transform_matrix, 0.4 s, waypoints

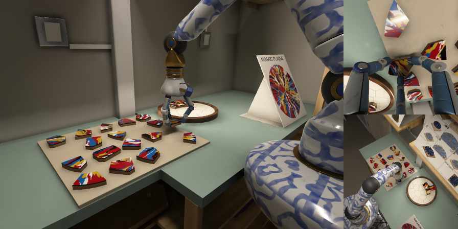R 501 76 52, 0 0 -100, 72 70 0, 51, tips 0 -32 146, 30 17 146, -30 17 147. Base. Camera 28 541 294, 68 -66 -32, -69 -72 1
matrix: -0.697 0.717 0.003 0.501 0.717 0.697 0.001 0.076 -0.001 0.003 -1.000 0.052; gripper: 0.051; thumb: 0.000 -0.032 0.146; index: 0.030 0.017 0.146; middle: -0.030 0.017 0.147
base: 0.000 0.000 0.000

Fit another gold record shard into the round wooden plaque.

matrix: -0.183 0.983 0.004 0.524 0.983 0.183 0.000 0.010 0.000 0.004 -1.000 0.064; gripper: 0.036; thumb: 0.000 -0.026 0.145; index: 0.023 0.013 0.144; middle: -0.022 0.013 0.145
